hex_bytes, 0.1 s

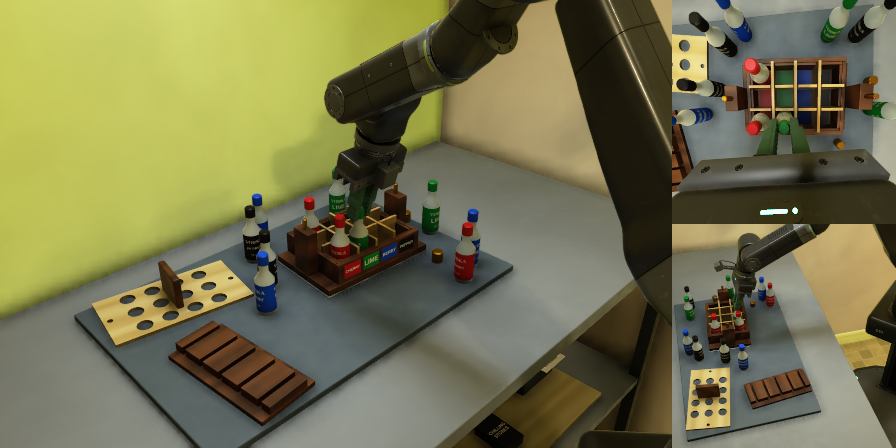R 30 491 940, -19 96 19, 73 0 68, 16. Base. Camera 621, -1 48 88, 100 2 0

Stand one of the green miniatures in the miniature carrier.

800800800800800800C05800800800
